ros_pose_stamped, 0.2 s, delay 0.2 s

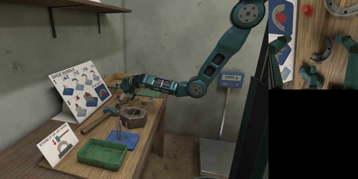R 602 -280 71, 43 -38 -82, -61 54 -57, 122, tips 0 -69 153, 60 35 153, -60 35 153. Base. Camera 483 731 501, 3 -94 -35, -100 -3 -2
pose: {position: {x: 0.6017, y: -0.2804, z: 0.0709}, orientation: {x: -0.393, y: 0.869, z: -0.273, w: 0.125}}
gripper: {position: 0.1216}
thumb: {thumb_x: 0.0000, thumb_y: -0.0686, thumb_z: 0.1526}
index: {index_x: 0.0599, index_y: 0.0346, index_z: 0.1525}
middle: {middle_x: -0.0602, middle_y: 0.0348, middle_z: 0.1528}
base: {forward: 0.0000, left: 0.0000, turn_left: 0.000}

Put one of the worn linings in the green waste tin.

pose: {position: {x: 0.6040, y: -0.2816, z: 0.0715}, orientation: {x: -0.395, y: 0.871, z: -0.265, w: 0.120}}
gripper: {position: 0.1210}
index: {index_x: 0.0598, index_y: 0.0349, index_z: 0.1526}
middle: {middle_x: -0.0593, middle_y: 0.0344, middle_z: 0.1525}
base: {forward: -0.0001, left: 0.0000, turn_left: 0.001}
